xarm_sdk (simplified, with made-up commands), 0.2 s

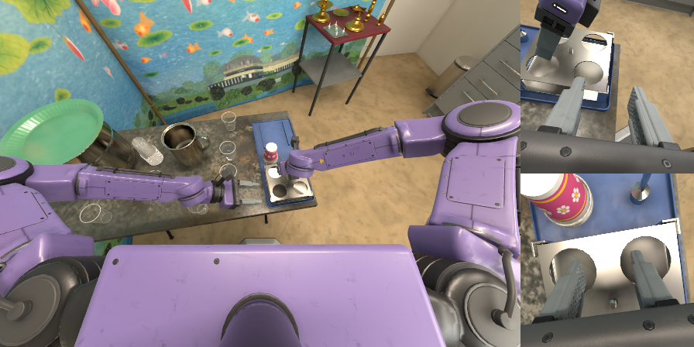R 450 -108 67, 40 6 -91, 17 -99 1, 52. L 316 15 138, 13 -86 -50, -99 -15 0, 50. Base. Head 0 63. Camera 114 0 697, 45 0 -89, 0 -100 0
right.set_servo_cartesian([450.2, -107.9, 67.4, 179.7, -24.1, 9.8])
right.set_gripper_position(471)
left.set_servo_cartesian([316.2, 14.7, 137.9, 180.0, -60.0, -81.2])
left.set_gripper_position(449)
base.move(0.0, 0.0, 0.0)
head.move(-0.2, 63.4)

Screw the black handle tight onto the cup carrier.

right.set_servo_cartesian([451.0, -111.5, 109.4, 178.2, -20.0, 17.3])
left.set_servo_cartesian([315.8, 14.8, 138.0, 180.0, -60.0, -81.2])
